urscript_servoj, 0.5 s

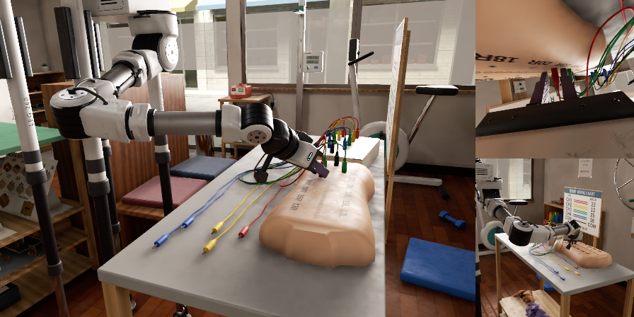R joints 89 72 -99 110 -73 46 133, 727 -85 860, 46 65 -60, -81 58 1, 22. Torso joints 654. Base. Camera 847 -860 1130, -37 88 -30, 92 38 -3
servoj([1.5534, 1.2619, -1.7300, 1.9222, -1.2815, 0.7942, 2.3208])
rq_move(205)
set_torso([0.654])
set_base([0.000, 0.000, 0.0000])

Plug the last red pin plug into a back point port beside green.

servoj([1.5816, 1.4711, -1.6659, 2.0047, -1.3239, 0.9610, 2.2709])
set_base([0.000, 0.000, 0.0001])
